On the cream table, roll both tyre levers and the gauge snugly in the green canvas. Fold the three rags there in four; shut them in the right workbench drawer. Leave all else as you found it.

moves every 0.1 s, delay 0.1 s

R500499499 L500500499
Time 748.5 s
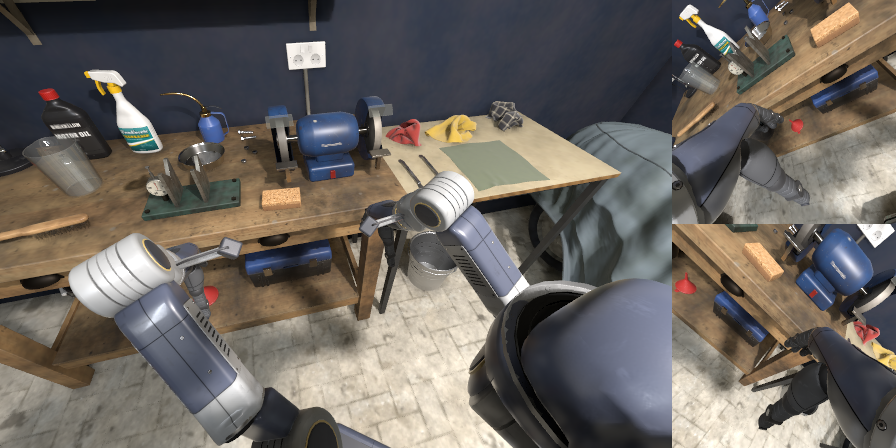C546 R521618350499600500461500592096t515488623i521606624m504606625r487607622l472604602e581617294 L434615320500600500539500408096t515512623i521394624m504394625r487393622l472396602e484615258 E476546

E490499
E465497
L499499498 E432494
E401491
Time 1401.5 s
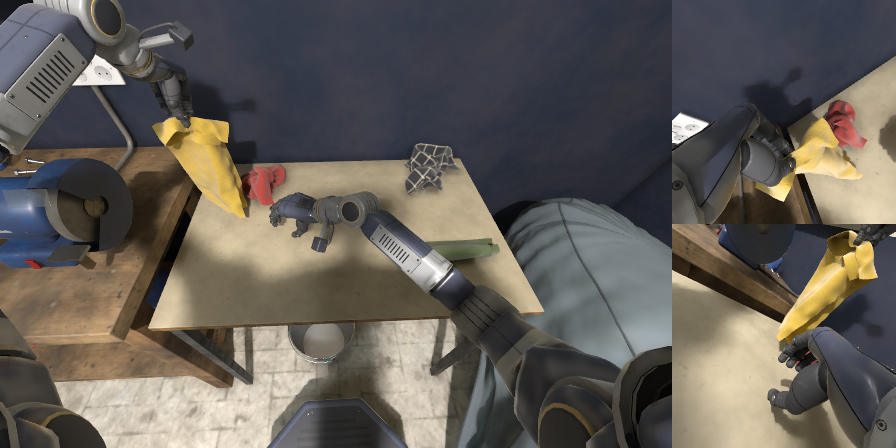C550 R465638362462591518418458539040t515519625i521574625m504574625r488575622l472577609e562619294 L419576389500600500505500400000t514470624i518455623m503454625r487453621l473451609e391549293 E497550

hold
hold
hold
hold
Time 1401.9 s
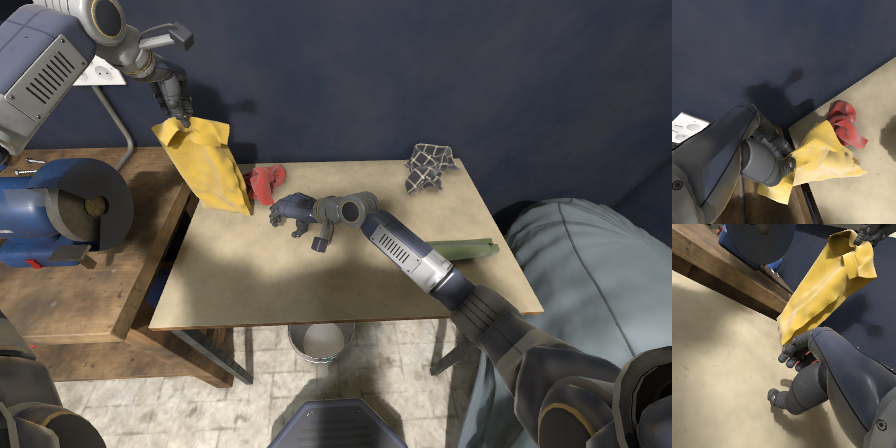C550 R465638362462591518418458539040t515519625i521574625m504574625r488575622l472577609e562619294 L418576389500600500505500400000t514470624i518455623m503454625r487453621l473451609e390549293 E497550

hold
hold
hold
L501498499
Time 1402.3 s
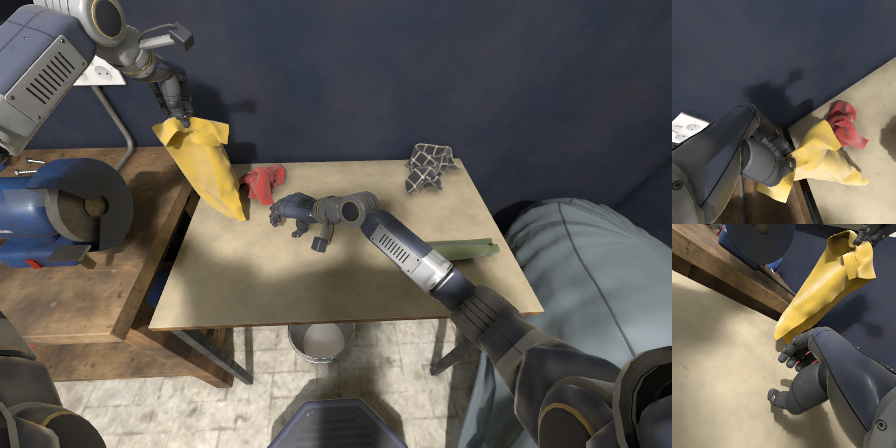C550 R465638362462591518418458539040t515519625i521574625m504574625r488575622l472577609e562619294 L418576389500600500505500400000t514470624i518455623m503454625r487453621l473451609e390549293 E497550

hold
hold
hold
hold
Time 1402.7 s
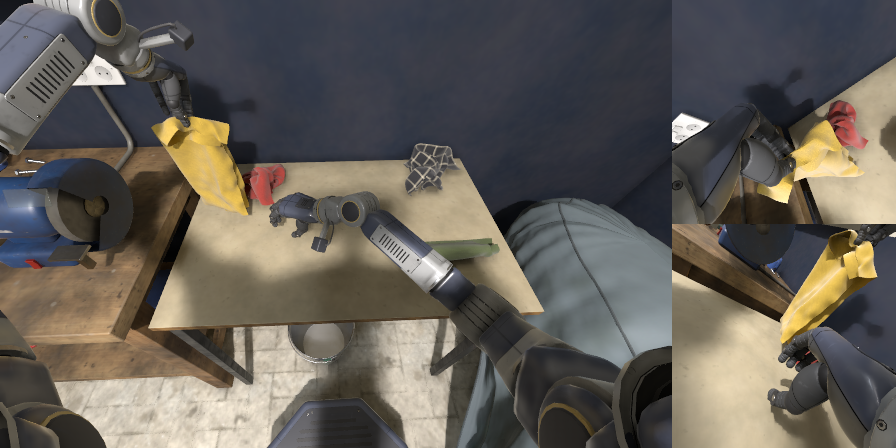C550 R465638362462591518418458539040t515519625i521574625m504574625r488575622l472577609e562619294 L418576389500600500505500400000t514470624i518455623m503454625r487453621l473451609e391549293 E497550

hold
hold
hold
hold
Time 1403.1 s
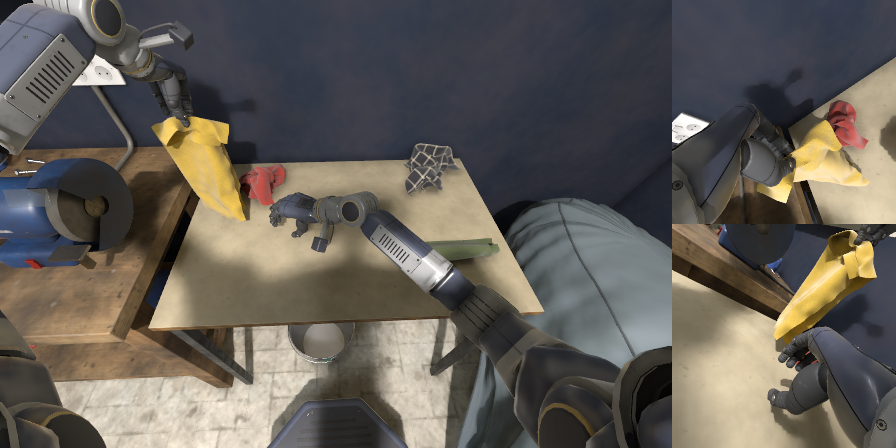C550 R465638362462591518418458539040t515519625i521574625m504574625r488575622l472577609e562619294 L418576389500600500505500400000t514470624i518455623m503454625r487453621l473451609e391549293 E497550

hold
L502499497
L502501489
L503502480
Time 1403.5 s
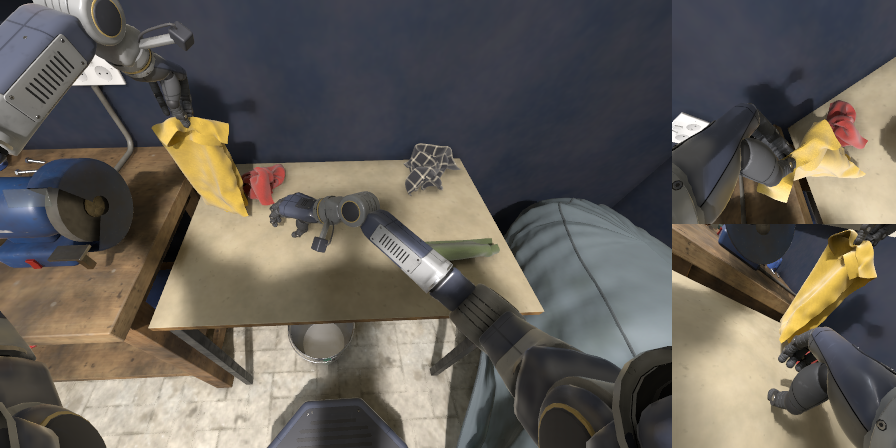C550 R465638362462591518418458539040t515519625i521574625m504574625r488575622l472577609e562619294 L419577387500600500505500400000t514470624i518455623m503454625r487453621l473451609e389549292 E497550

L503503476e488502487
L503503476e488500485
L503503476e489501486
L503503476e490503487
